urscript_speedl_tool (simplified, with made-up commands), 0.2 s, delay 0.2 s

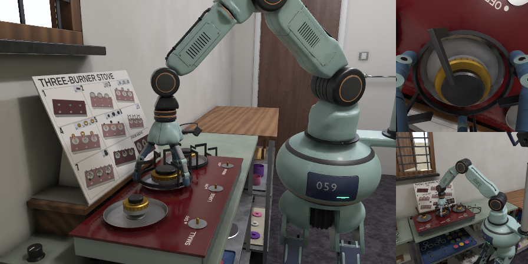R -88 306 816, -1 100 0, -26 0 -97, 142, tips 0 -78 147, 70 41 146, -71 42 146. Base. Camera 408, 0 23 97, 100 0 0

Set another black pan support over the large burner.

speedl(in_tool([0.004, -0.004, 0.020, 0.00, 0.00, 0.00]), a=5)
rq_move(21)
set_thumb([0.000, 0.000, 0.000])
set_index([0.000, 0.000, 0.000])
set_middle([0.000, 0.000, 0.000])
set_base([0.000, 0.000, 0.00])
